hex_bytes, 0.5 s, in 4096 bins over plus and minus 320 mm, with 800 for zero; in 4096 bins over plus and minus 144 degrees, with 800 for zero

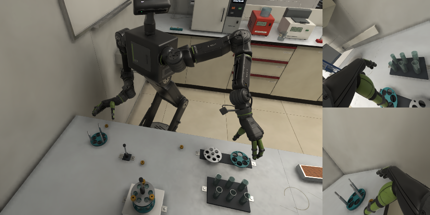R -333 765 739, -19 37 -91, -98 -16 14, 96, tips 15 -12 123, 21 106 124, 4 106 125, -13 107 122, -28 104 102. L 376 654 448, 2 99 -15, -45 15 88, 96, tips 15 12 123, 24 -105 124, 6 -106 125, -10 -40 67, -22 -39 60. Base. Camera 824, 1 69 73, 100 -1 0

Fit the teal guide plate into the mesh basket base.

8007FD8028008008000008008008008008008008008008008008008008008008006FB87E9ED7A47D5777000800800800800800800800800800800800800800800800800800800
